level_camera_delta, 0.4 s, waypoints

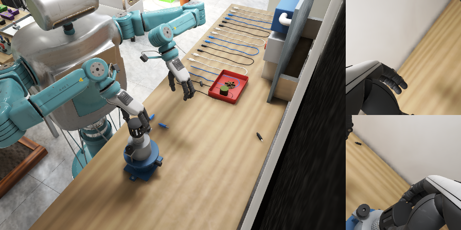R -144 679 595, 0 100 0, 86 0 -50, 43, tips 15 17 124, 21 75 125, 3 76 126. L 3 708 773, 0 100 0, -70 0 71, 54, tips 15 -12 124, 21 -81 126, 4 -81 125. Camera 920, -2 73 68, 100 3 0

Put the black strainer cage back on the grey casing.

R500523501500500500485t502518496i500489498m500492498 L500500500500500500501t500501500i500500500m500500500
